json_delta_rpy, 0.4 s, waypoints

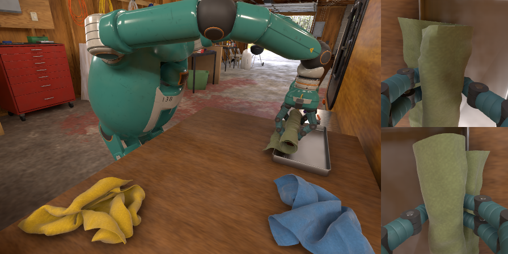R 588 22 862, -4 -1 -100, -100 -4 4, 28, tips 0 -23 145, 12 21 146, -12 22 147. L 583 157 866, -2 -1 -100, 100 4 -2, 28, tips 0 23 145, 12 -22 147, -12 -22 146. Base. Camera 619 -647 1138, -47 78 -41, 85 53 3

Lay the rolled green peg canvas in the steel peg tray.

{"right": {"position": {"x": 11.6, "y": 0.3, "z": -15.0}, "rotation": {"roll": 0.0, "pitch": -0.2, "yaw": 0.0}, "grip": 0.10, "thumb": {"thumb_x": 0.0, "thumb_y": 16.0, "thumb_z": -5.9}, "index": {"index_x": 0.0, "index_y": -12.8, "index_z": -4.0}, "middle": {"middle_x": 0.0, "middle_y": -13.2, "middle_z": -4.1}}, "left": {"position": {"x": 12.8, "y": 0.5, "z": -15.6}, "rotation": {"roll": -0.1, "pitch": -0.1, "yaw": 0.1}, "grip": 0.11, "thumb": {"thumb_x": 0.0, "thumb_y": -17.1, "thumb_z": -6.0}, "index": {"index_x": 0.0, "index_y": 13.3, "index_z": -4.1}, "middle": {"middle_x": 0.0, "middle_y": 12.9, "middle_z": -4.1}}}
